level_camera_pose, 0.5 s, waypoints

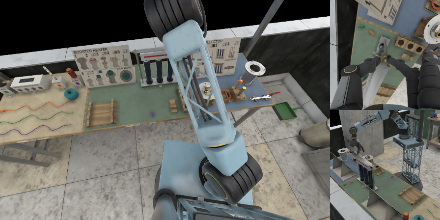R 101 577 807, 0 100 0, 45 0 -89, 19, tips 0 -24 174, 30 106 172, 0 18 177, -30 94 176. Camera 1687, 0 88 47, 100 0 0
R525644452500600500545500411019t500500500i500500500m500500500r500500500

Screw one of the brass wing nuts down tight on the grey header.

R525645452501600500544499410050t500487502i500515490m500516501r500529482
